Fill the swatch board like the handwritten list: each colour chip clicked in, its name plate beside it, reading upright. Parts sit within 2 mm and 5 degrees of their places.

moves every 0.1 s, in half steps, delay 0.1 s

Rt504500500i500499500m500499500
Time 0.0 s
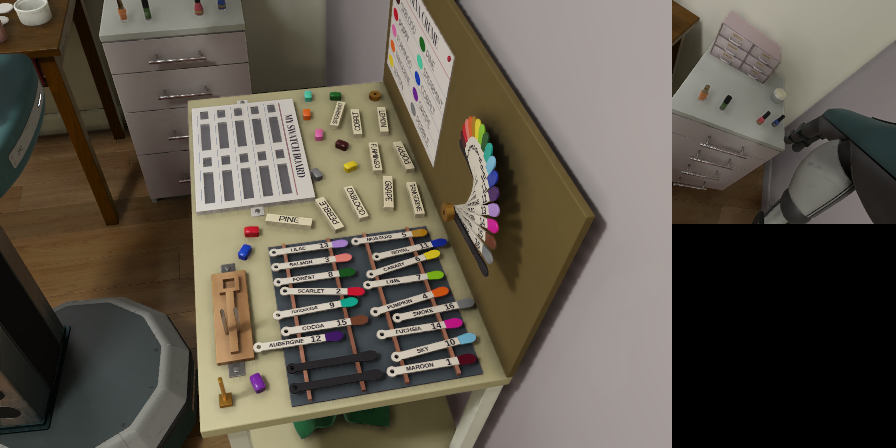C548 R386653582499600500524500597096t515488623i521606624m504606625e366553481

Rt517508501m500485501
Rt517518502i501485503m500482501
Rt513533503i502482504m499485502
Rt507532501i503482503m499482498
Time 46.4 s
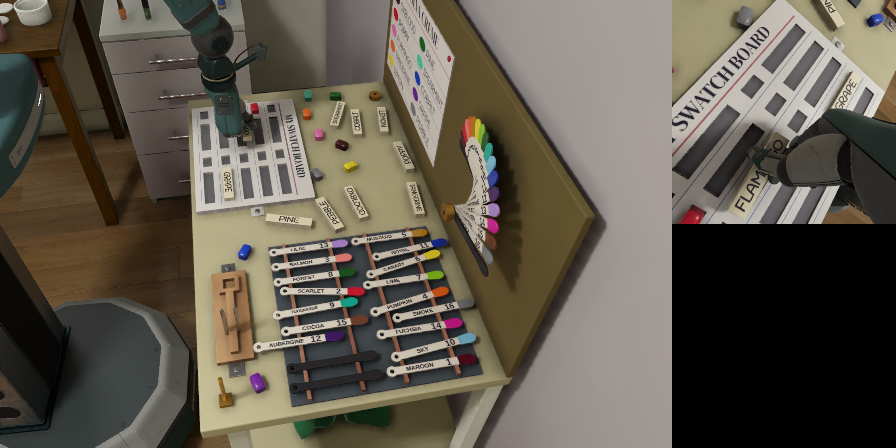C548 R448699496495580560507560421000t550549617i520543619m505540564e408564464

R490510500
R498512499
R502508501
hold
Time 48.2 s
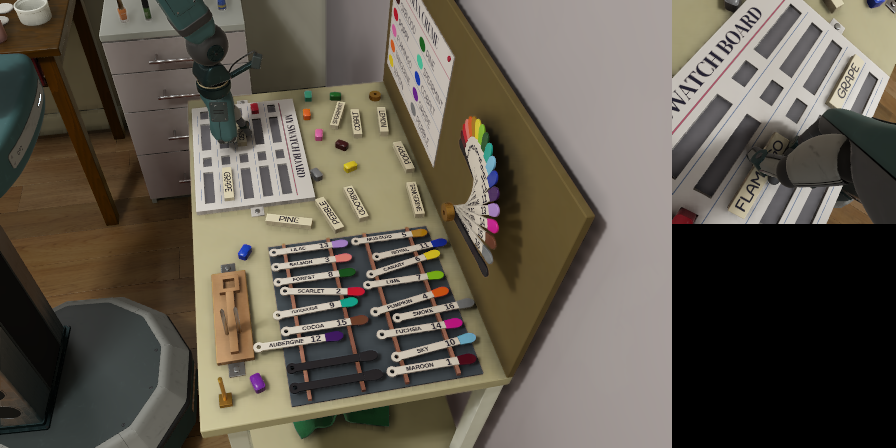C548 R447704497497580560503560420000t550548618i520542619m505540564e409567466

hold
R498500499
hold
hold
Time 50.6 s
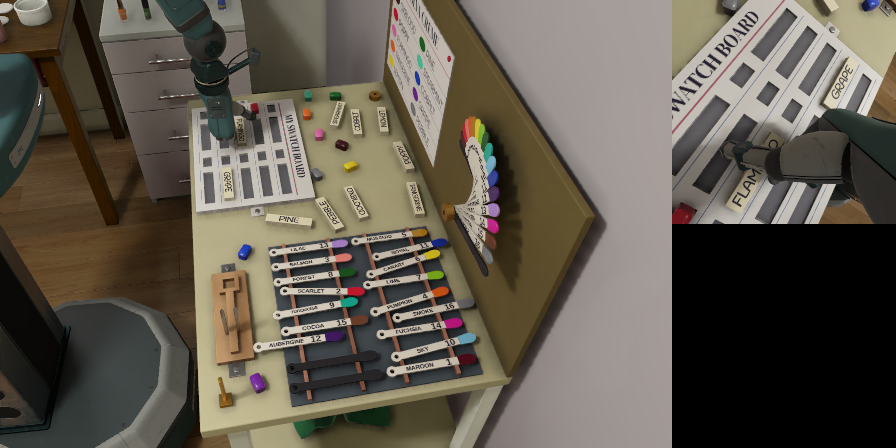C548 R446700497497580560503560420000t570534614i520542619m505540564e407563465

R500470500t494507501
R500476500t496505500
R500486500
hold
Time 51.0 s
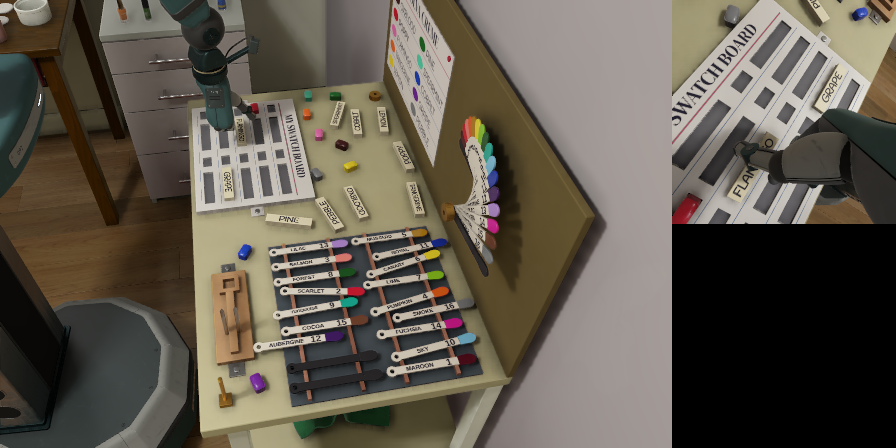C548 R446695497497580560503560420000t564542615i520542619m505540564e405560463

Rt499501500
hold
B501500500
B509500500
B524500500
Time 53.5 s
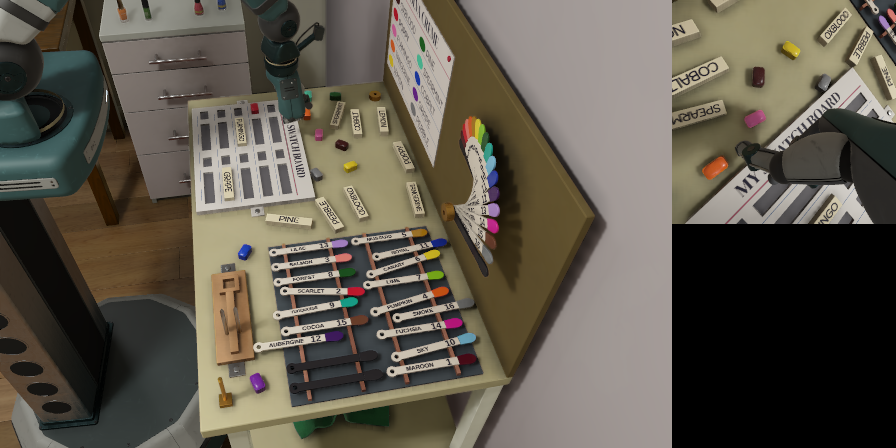C548 R478695506473580554535560428000t563542615i520542619m505540564e436564468

R541500542500422500500
R539500544501420498500
R541500545501420498500
R541502548500422500500
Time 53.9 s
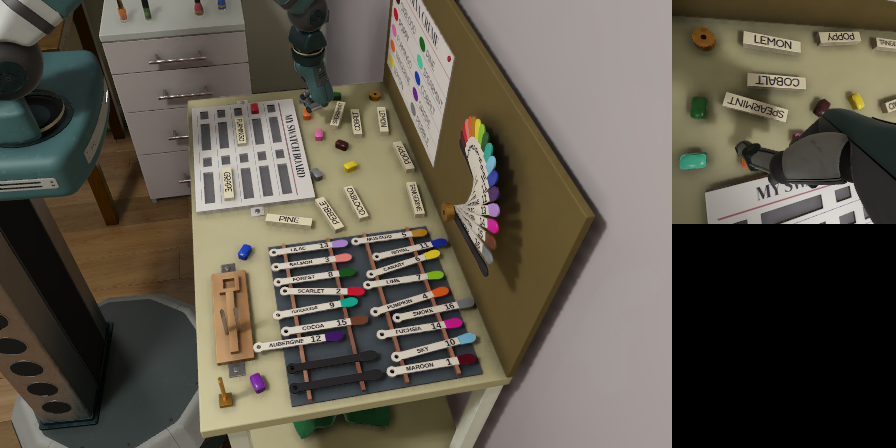C548 R485695513450580534565560454000t563542615i520542619m505540564e439570471

R540510547500426500500
R537516544501434498500
R528520532501452498500
R518520519501470498500
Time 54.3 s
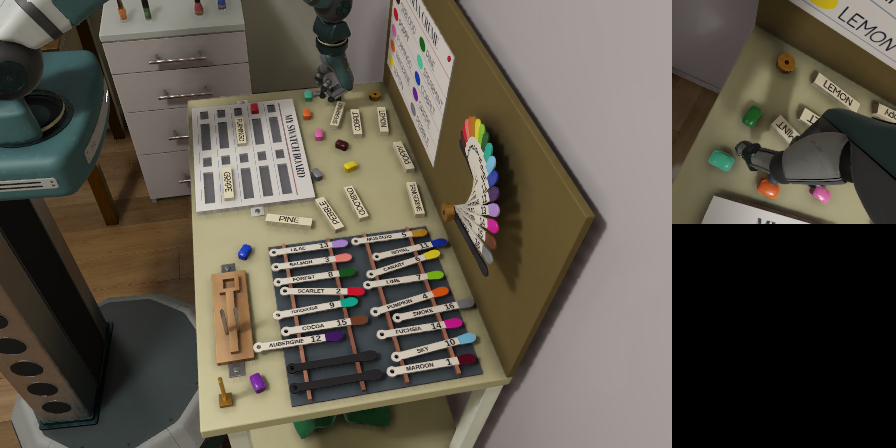C548 R493698521440580506579560492000t563542615i520542619m505540564e444581477

R507512508500486500500
hold
hold
Ri501503501
R500500500
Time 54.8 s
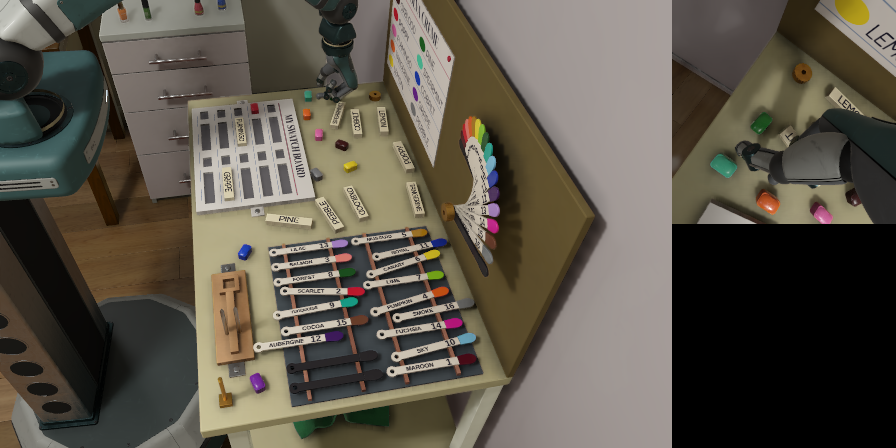C548 R494700523439580500580561500000t563542615i520542619m505540564e445586478

hold
hold
hold
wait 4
R508502506500502500500t501498500
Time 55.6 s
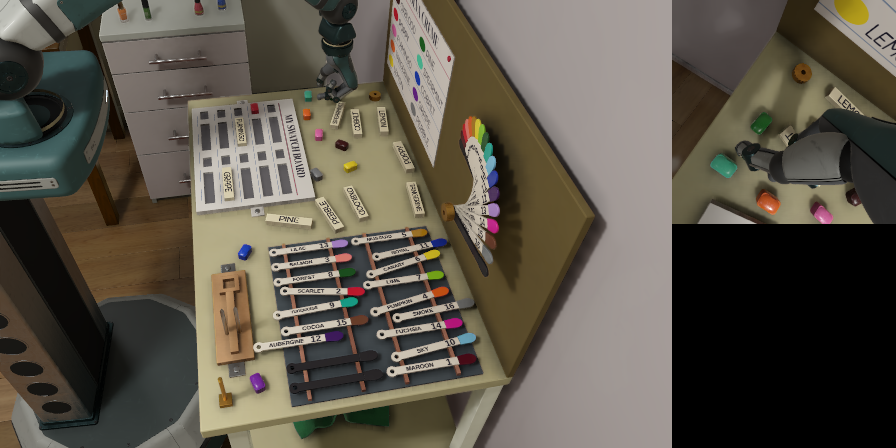C548 R494700523440580500580560500000t563542615i521545620m505540564e445586478

R517502514500506500500
R525504523500508500500
R530504526500510500500
R529504525500510500500
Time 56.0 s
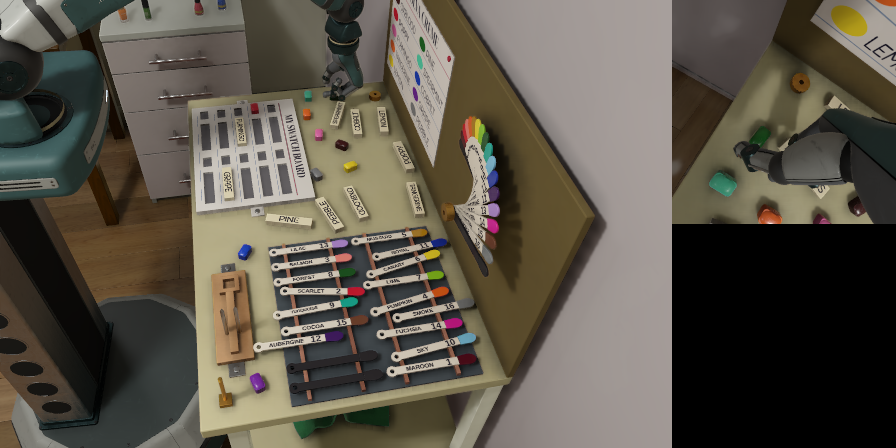C548 R499700527439580503579561495000t564541615i521545620m505540564e447592480

R521506519501508498500
R513516510
R505524504500502500500
R500524500
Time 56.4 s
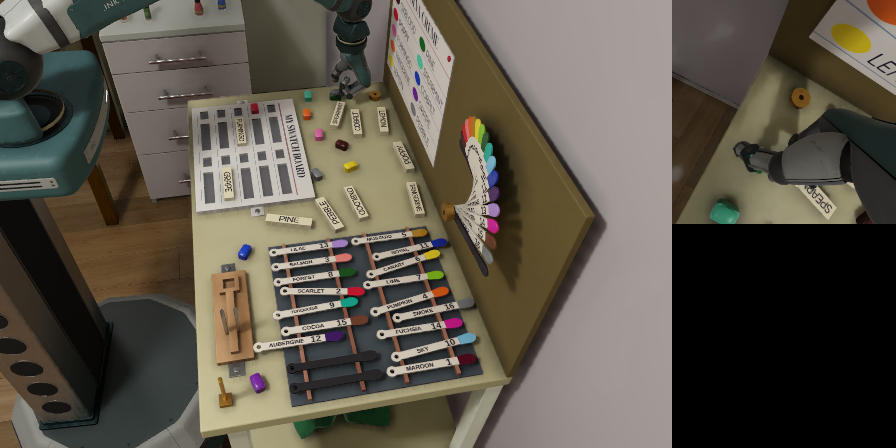C548 R502703530440580505579560492000t564541615i521545620m505540564e448598481

R500516500
R500508500
hold
hold
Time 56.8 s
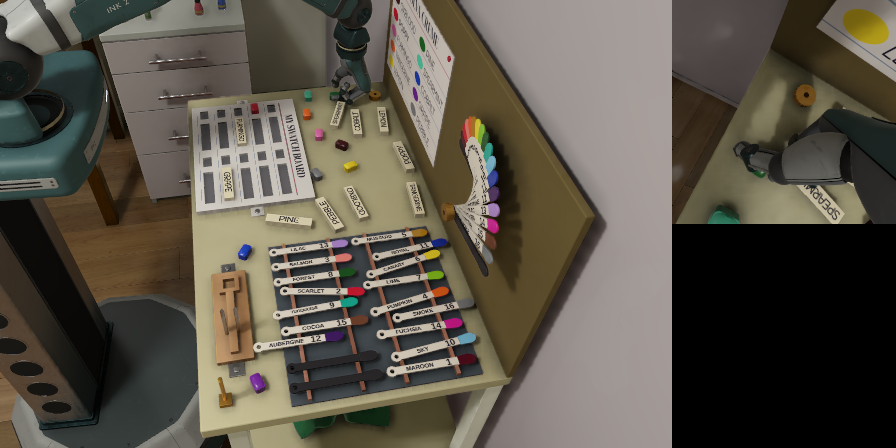C548 R502706530440580506579560492000t564541615i521545620m505540564e449600481

hold
Rt491510500
hold
Rt491509500
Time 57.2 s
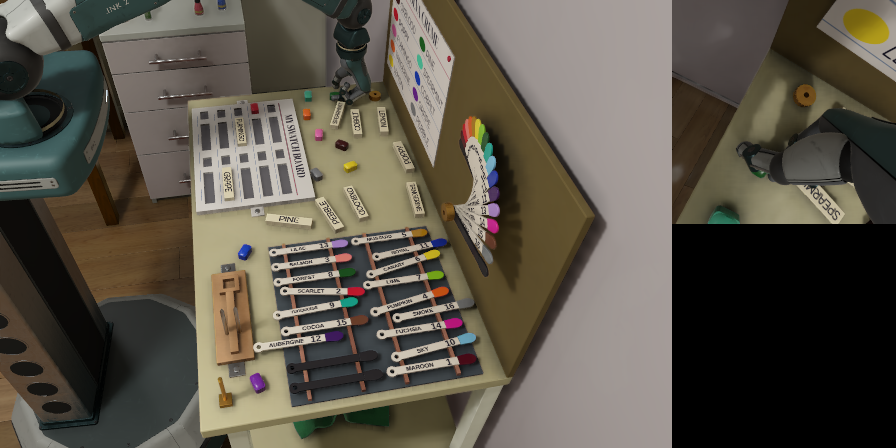C548 R502706530440580506579560492000t559545615i521545620m505540564e449600481

Rt492506500
Rt492504500
Rt493503501
Rt493503501
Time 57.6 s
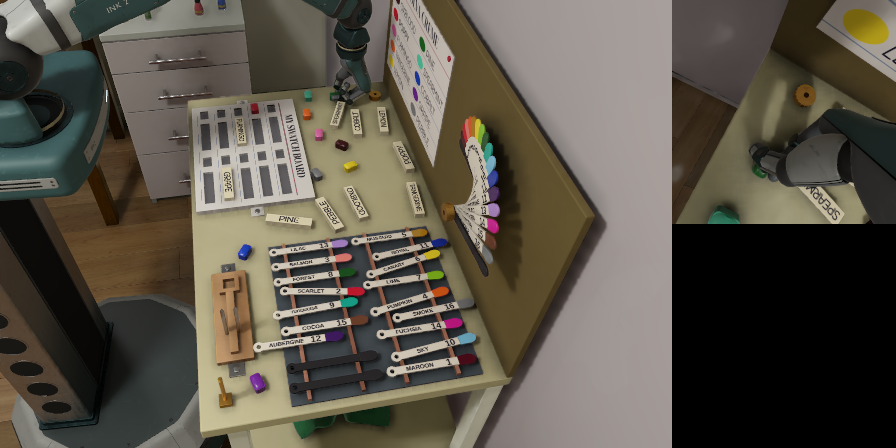C548 R502706530440580506579560492000t550552615i521545620m505540564e449600481

Rt493504501
Rt493503501
Rt493502501i500501500
Rt494500502
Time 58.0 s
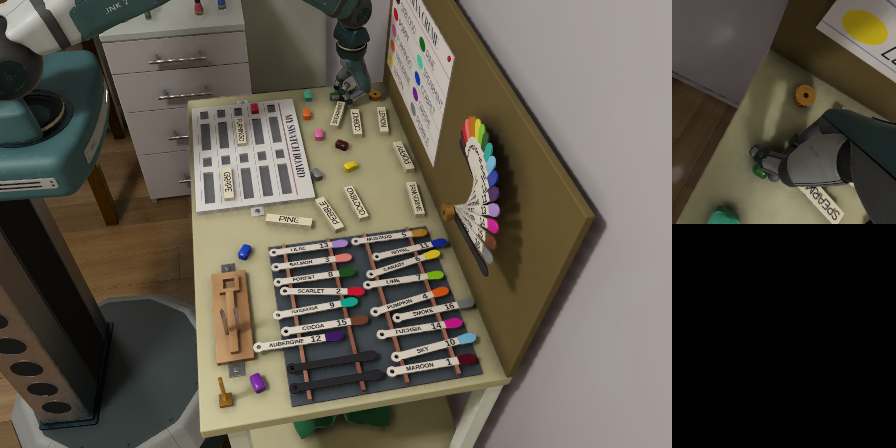C548 R502706530440580506579560492000t550552616i521545619m505540564e449600481

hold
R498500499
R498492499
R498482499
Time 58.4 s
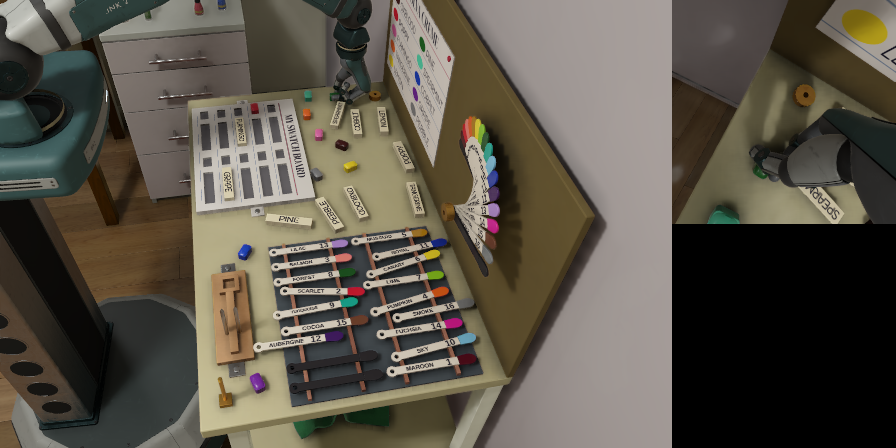C548 R502705530440580506579560492000t549551616i520545619m505540564e449599481

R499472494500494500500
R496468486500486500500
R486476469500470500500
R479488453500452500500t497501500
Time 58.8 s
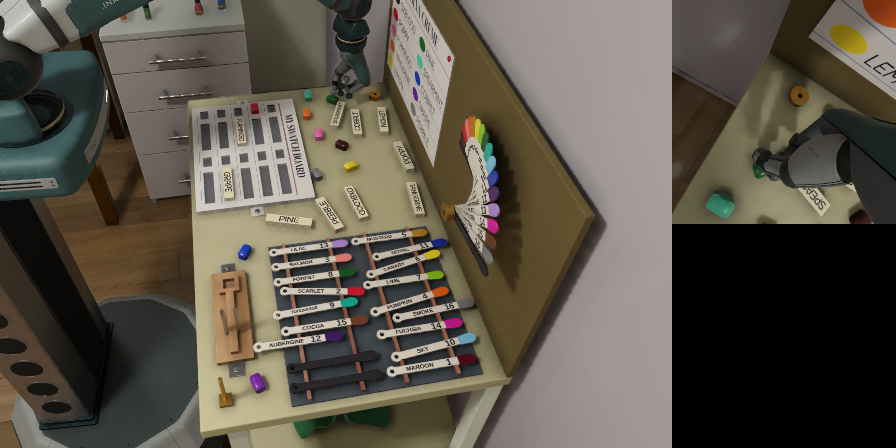C548 R500700526440580499580560501000t544552618i521546619m505540564e448593480

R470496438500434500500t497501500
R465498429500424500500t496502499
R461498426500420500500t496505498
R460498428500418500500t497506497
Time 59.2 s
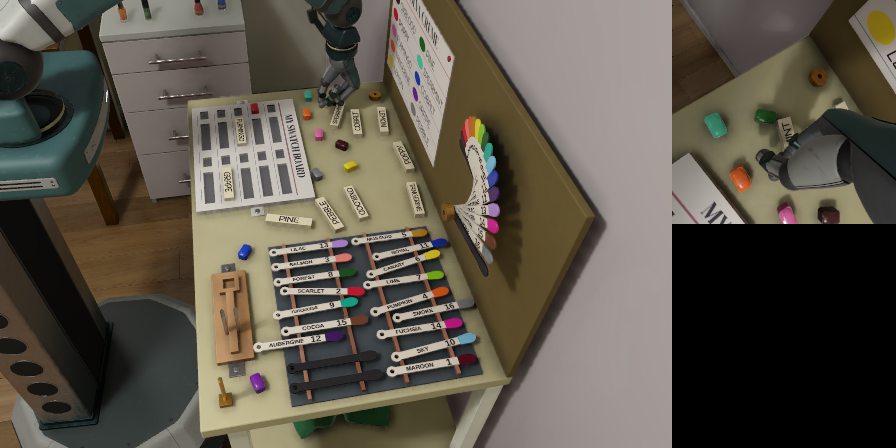C548 R494699511449580469569560541000t539554617i521546619m505540564e446583475

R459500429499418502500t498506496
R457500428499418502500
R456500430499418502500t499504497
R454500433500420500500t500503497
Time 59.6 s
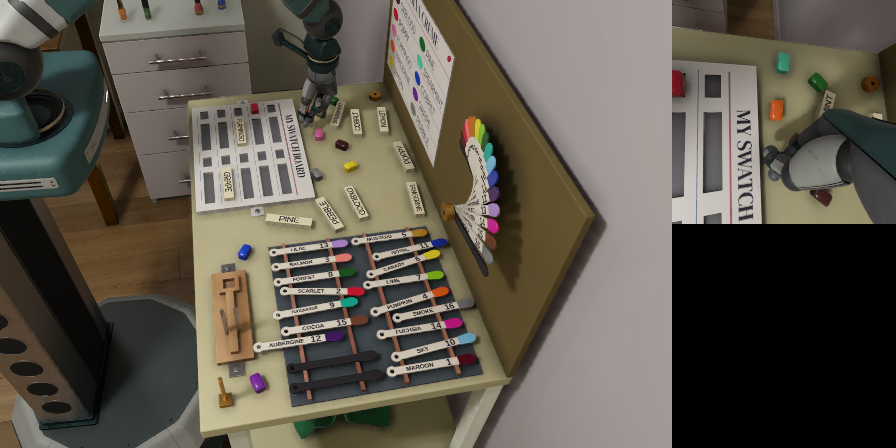C548 R486699495475580445534560573000t538560613i521546620m505540564e442573470

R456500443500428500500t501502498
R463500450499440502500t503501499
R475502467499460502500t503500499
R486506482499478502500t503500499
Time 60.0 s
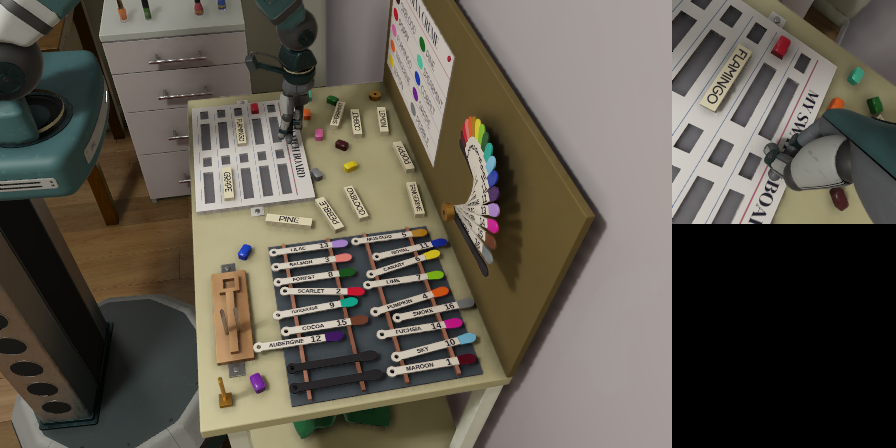C548 R479699485499580440502560580000t540561612i521546620m505540564e440568468

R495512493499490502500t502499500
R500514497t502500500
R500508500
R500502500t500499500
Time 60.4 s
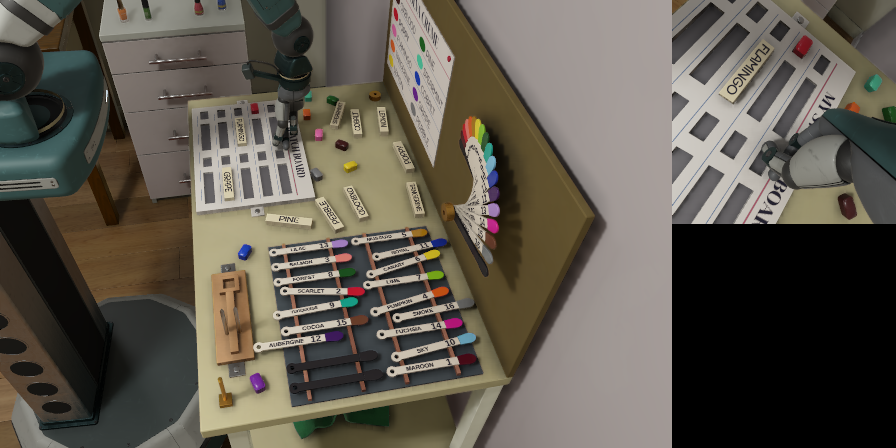C548 R478702483502580440496560580000t543561611i521546620m505540564e440568468

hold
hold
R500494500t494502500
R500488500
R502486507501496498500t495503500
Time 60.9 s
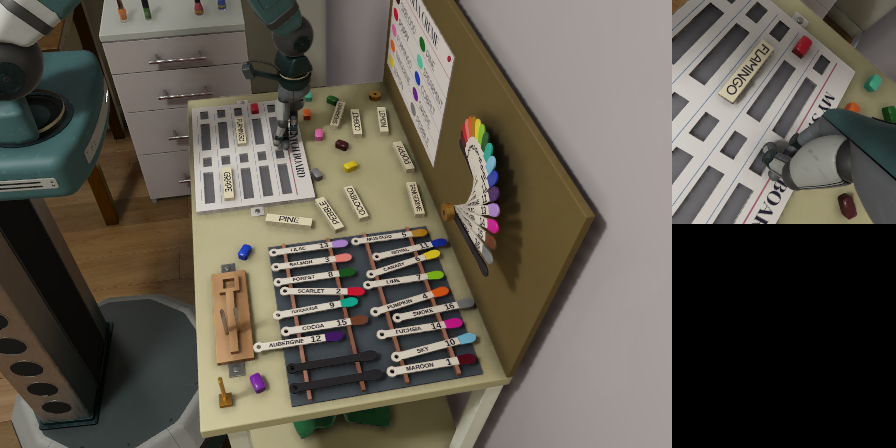C548 R478701484502580440496560580000t539561611i521546620m505540564e440568468

R506490518500490500500t497502500
R513496541500474500500t498501500
R521500567500458500500
R528500591500448500500
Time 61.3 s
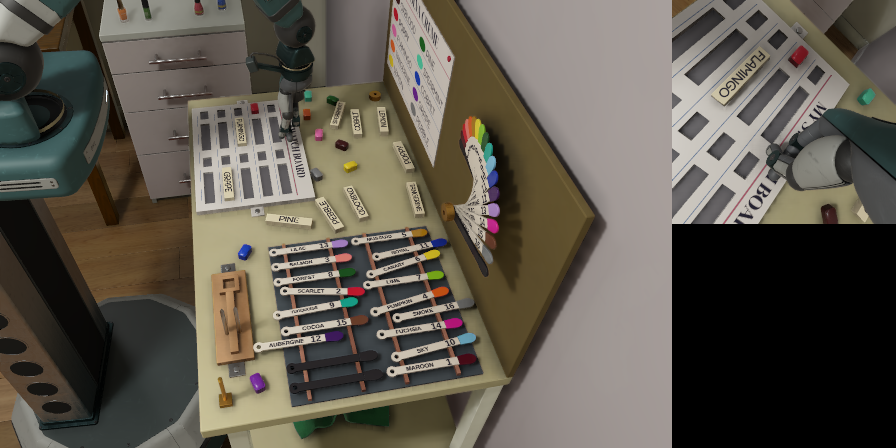C548 R481699490511580441486560579000t536562612i521546620m505540564e439568469

R533500603500444500500t500501500
R534500606500444500500
R534500606500444500500
R534500606501446498500
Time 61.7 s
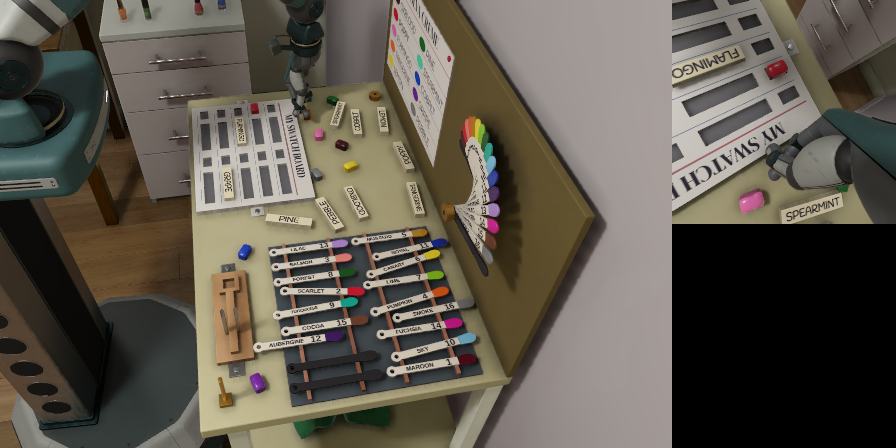C548 R489699514535580451452560564000t537563612i521547620m505540564e438579482

R533500603501452498500
R532500594500468500500
R531502586500484500500
R526502564501494498500
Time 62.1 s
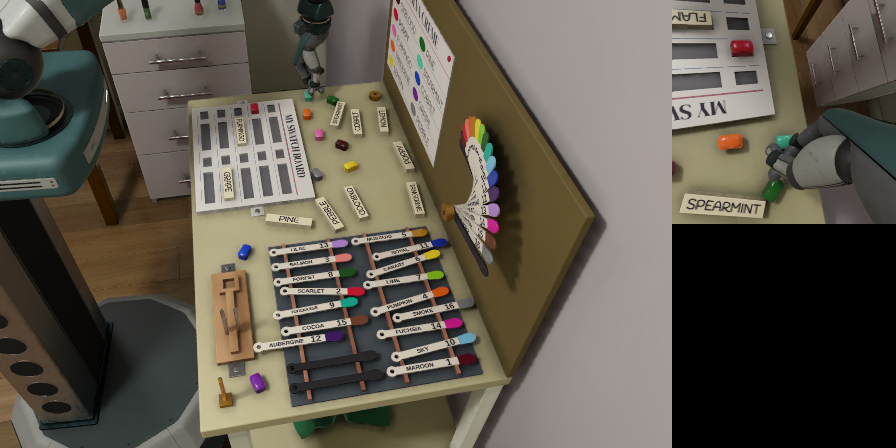C548 R496699533546580461438560551000t537563612i521547620m505540564e439590489

R517502539
R509500517
hold
hold
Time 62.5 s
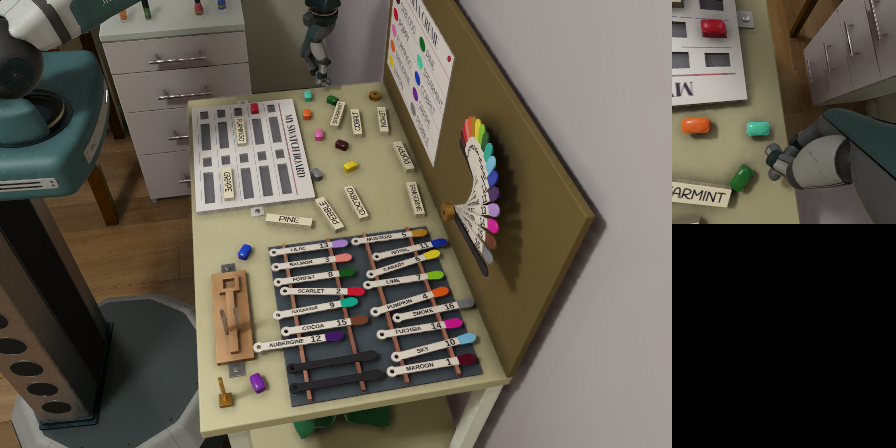C548 R499700541547580462438560550000t537563612i521547620m505540564e439600492

hold
Rt493502499
Rt499481509
Rt498481510
Rt499484508
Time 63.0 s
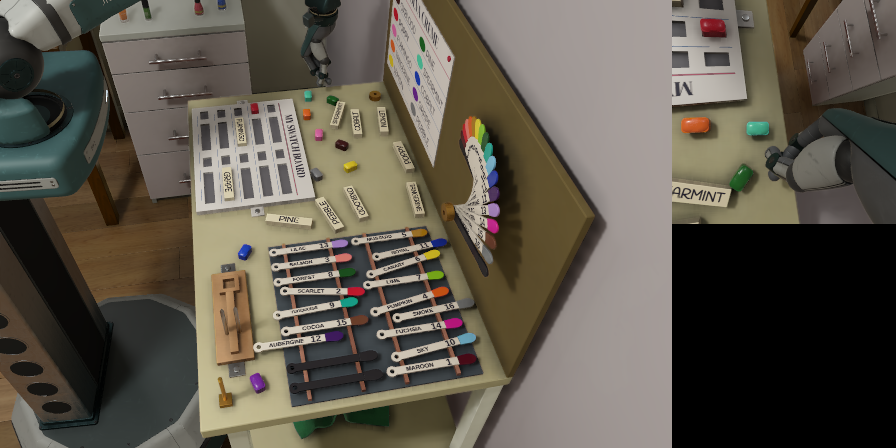C548 R499700540547580462438560550000t535551618i521546620m505540564e439600492

Rt500493503
Rt501496502
Rt502497501
Rt503497501
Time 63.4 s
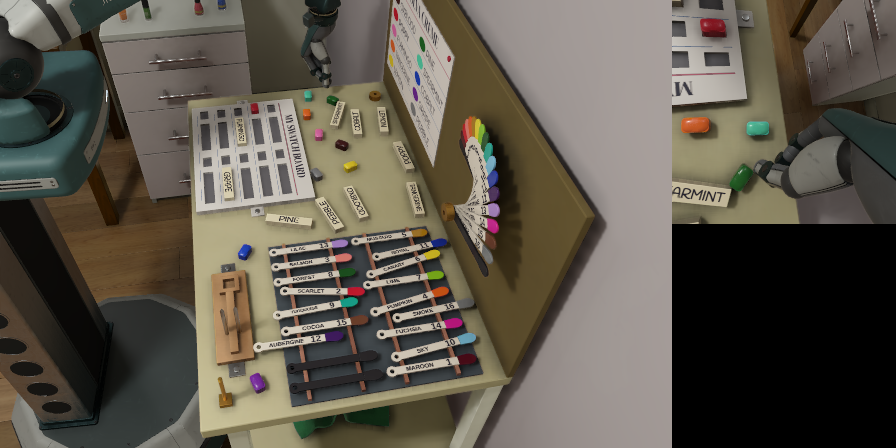C548 R499700540547580462438560550000t536543622i521546620m505540564e439600492

Rt505498500
Rt505499499
Rt506500499
Rt506500499
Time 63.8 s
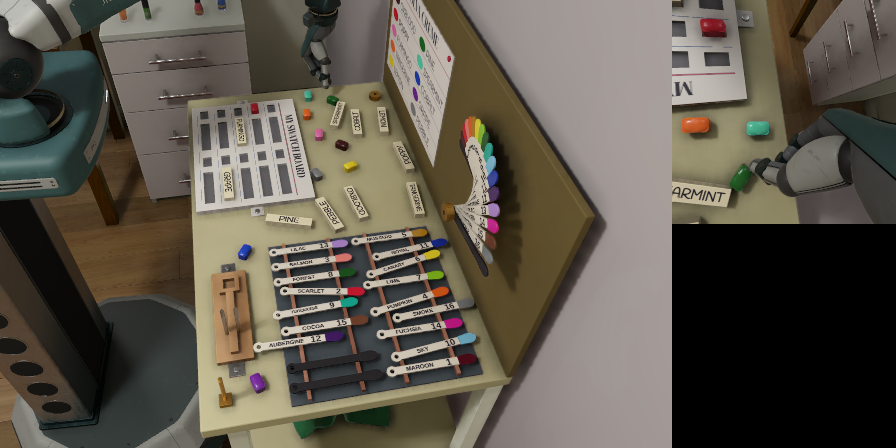C548 R499700540547580462438560550000t542541621i521546620m505540564e439600492

Rt498500501
Rt506500498
hold
hold
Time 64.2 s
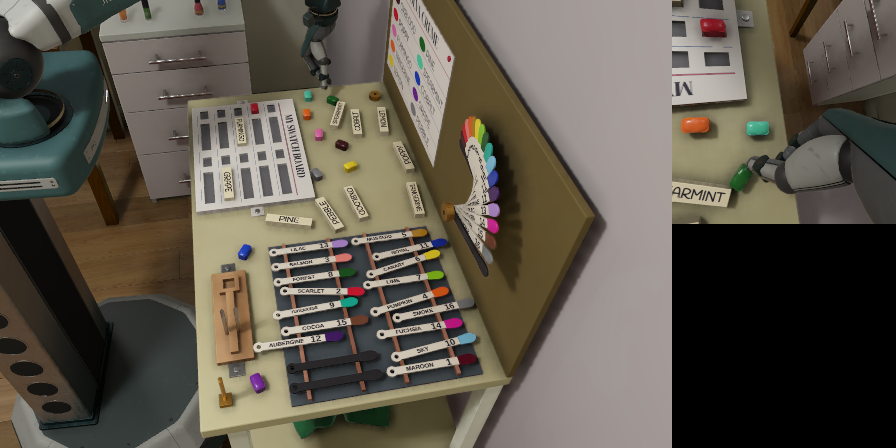C548 R499700540547580462438560550000t548541620i521546620m505540564e439600492

Rt505500498
Rt505500498
Rt505500498
Rt505500498
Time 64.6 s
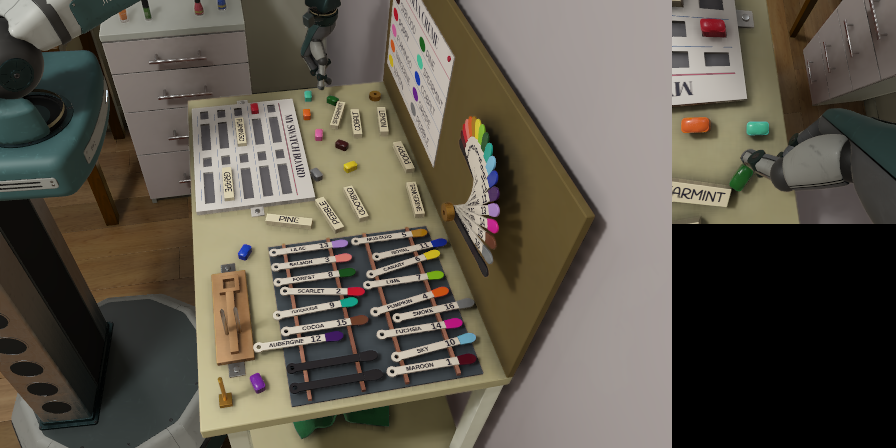C548 R499700540547580462438560550000t554542618i521546620m505540564e439600492

Rt505500498
Rt505501498
Rt505501498
hold
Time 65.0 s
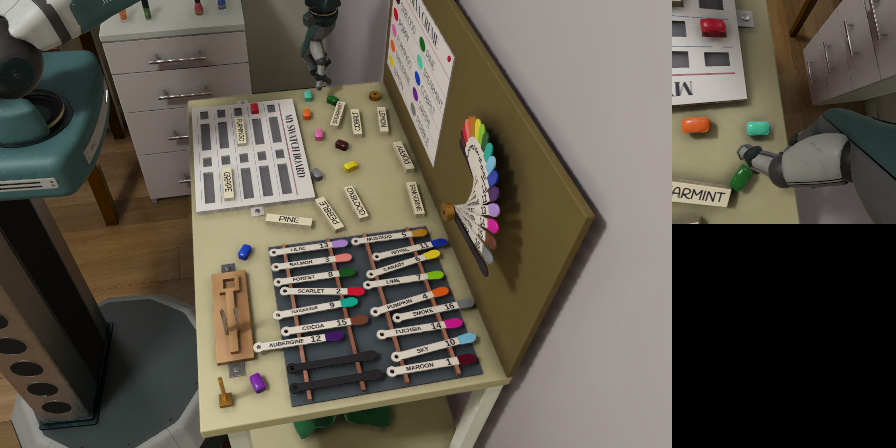C548 R499700540547580462438560550000t561542615i521546620m505540564e439600492

hold
R510502490500502500500
R522506482500506500500
R527508475500508500500
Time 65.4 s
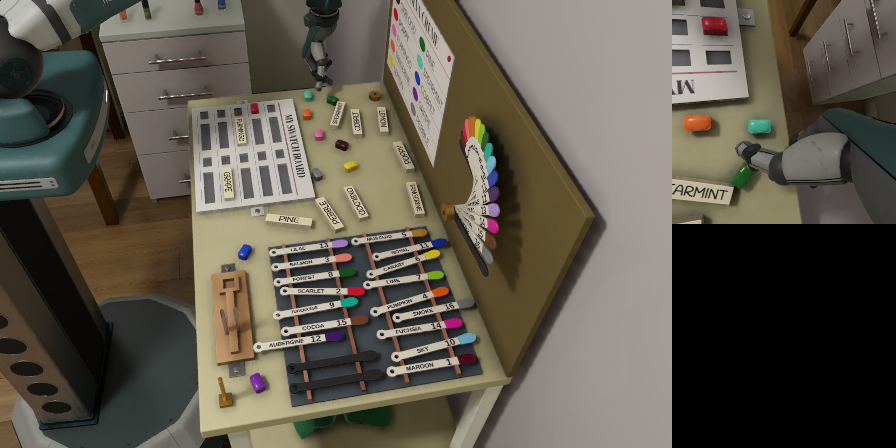C548 R501700539546580461439560551000t563542614i521546620m505540564e441601491

R526510477500506500500
R516514487500504500500t500499500
R507522495
R500524500
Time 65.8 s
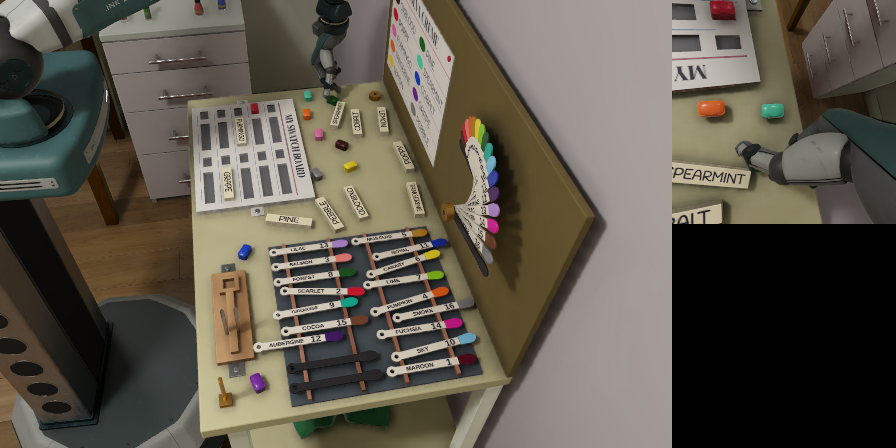C548 R505703535544580459441560553000t563542614i521546620m505540564e443604490

R500518500
hold
Rt500501500
hold
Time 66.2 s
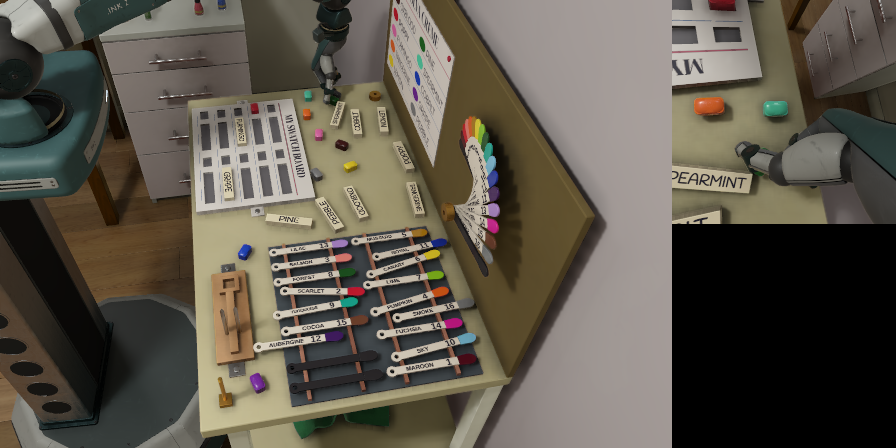C548 R505706536545580460441560553000t563542614i521546620m505540564e443606490

hold
Rt491509500
Rt491509500
Rt491509500
Rt492506500
Rt493504500
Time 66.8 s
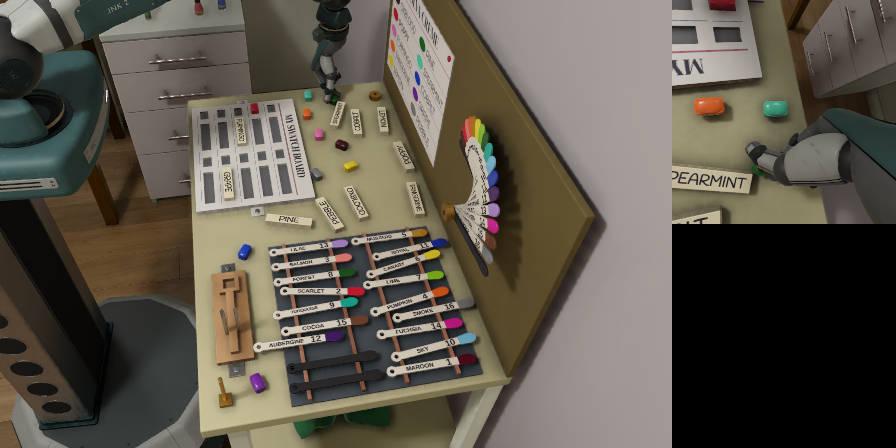C548 R505706536545580460441560553000t553551615i521546620m505540564e443606490

Rt493503501
R500502500t493503501
Rt493502501
Rt493501502
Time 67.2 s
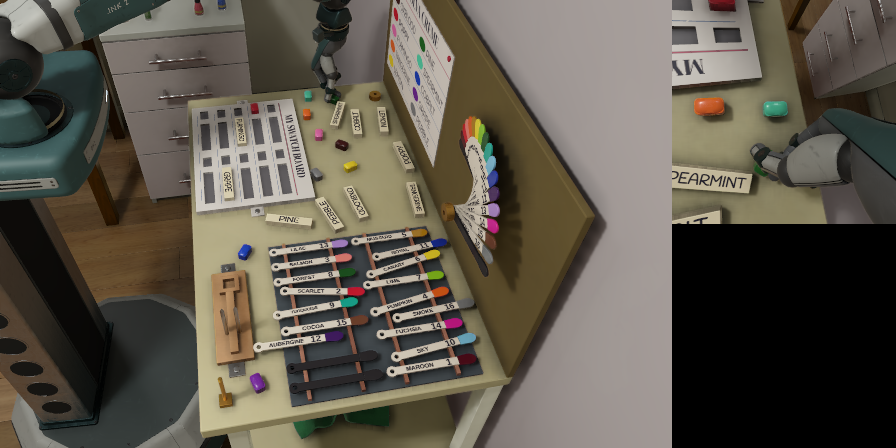C548 R504706536545580460441560553000t549552616i520546620m505540564e443606490

Rt494500502
Rt494499502
hold
R500500500
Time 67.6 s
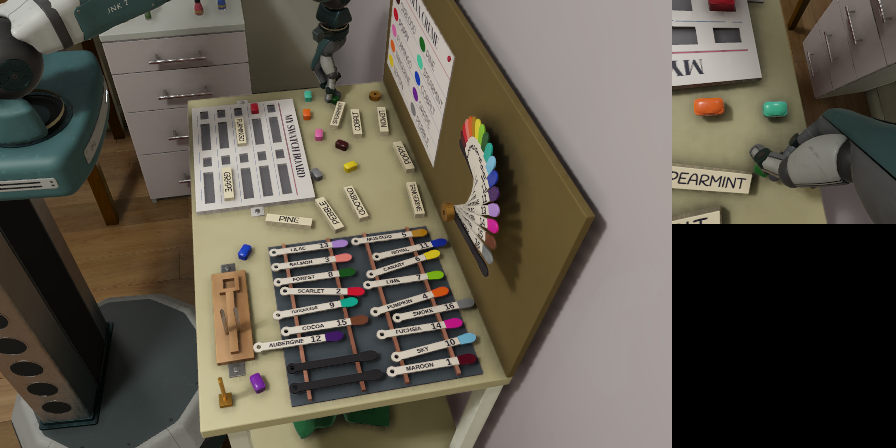C548 R504706536544580459441560553000t549551616i520546619m505540564e443606490

R500492500
R500482497
R497472490500506500500
R492468481500514500500
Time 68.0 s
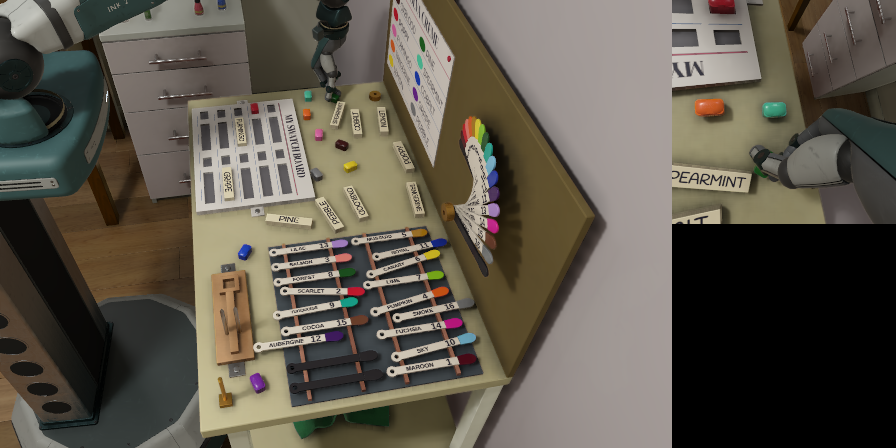C548 R504703535544580459441560554000t549551616i520545619m505540564e443603490

R482476458500528500500
R471488434500540500500
R463494412500550500500
R457498403500554500500
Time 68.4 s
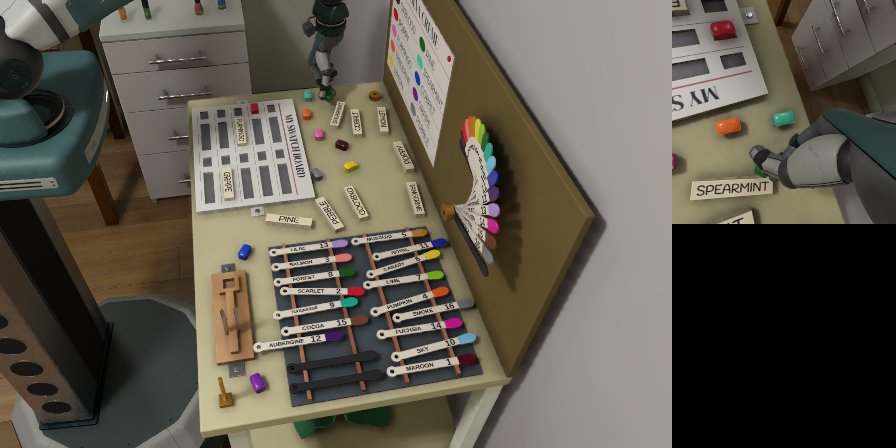C548 R499699524534580450455560566000t549551616i520545619m505540564e442588484

R454498400500554500500
R454500400499554502500
R452500399499550502500
R451500400499540502500
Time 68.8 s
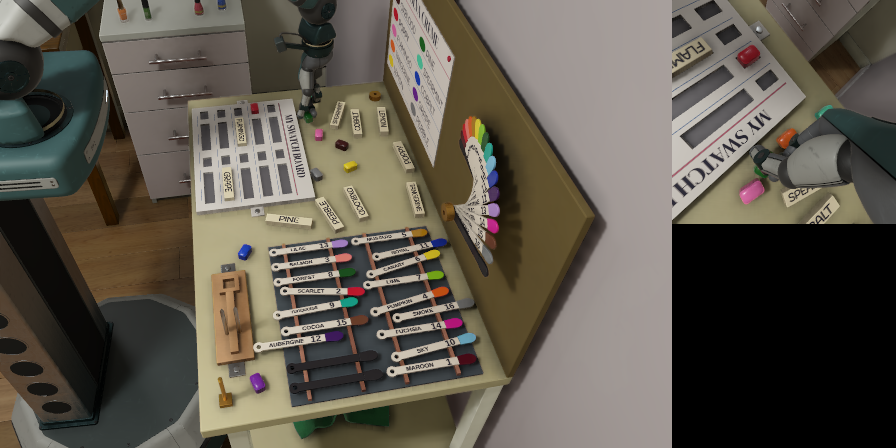C548 R489699503513580441484560578000t549551616i520545619m505540564e441575475

R453498412500526500500
R459500427500512500500
R473504451
R485506473499500502500
